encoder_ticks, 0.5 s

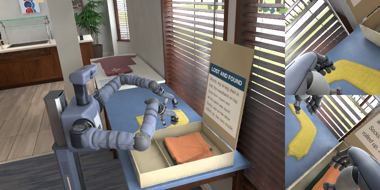R joints 88 18 -77 97 59 -73 47, 558 65 143, 7 4 -100, 83 55 8, 41, tips 15 19 124, 21 74 126, 4 74 125, -13 75 122, -28 77 109. L joints 110 60 -106 105 66 -67 61, 595 306 138, 5 1 -100, -98 -17 -5, 44, tips 15 -17 124, 21 -76 126, 4 -76 125, -13 -77 121, -28 -79 109. Torso joints 571. Base. Camera 451 -1357 938, -3 93 -38, 100 0 -9
3047,2251,1169,3155,2725,1218,2582,41,15,19,124,21,74,126,4,74,125,-13,75,122,-28,77,109,3301,2731,846,3245,2799,1285,2740,44,15,-17,124,21,-76,126,4,-76,125,-13,-77,121,-28,-79,109,571,0,0,2048

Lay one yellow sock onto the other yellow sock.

3050,2116,1166,3007,2755,1233,2510,41,15,18,124,21,75,125,4,75,125,-13,75,122,-28,77,109,3272,2777,835,3101,2861,1375,2557,44,15,-17,124,21,-77,125,4,-76,125,-13,-77,121,-28,-79,109,572,0,0,2048
